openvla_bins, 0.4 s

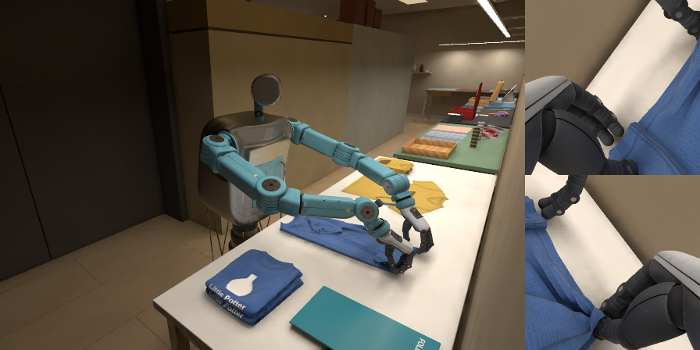R 411 288 925, 5 94 33, 93 8 -36, 0, tips 14 40 125, 22 51 126, 6 45 124. L 521 248 1035, 4 95 30, -51 -24 83, 28, tips 15 -25 124, 21 -68 125, 4 -68 126. Base. Camera 1413, -1 -94 -34

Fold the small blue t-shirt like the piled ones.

128 128 128 127 128 129 0 128 128 128 128 128 128 128 128 128 128 133 130 128 128 128 74 128 128 128 128 128 128 128 128 128 128 128 128
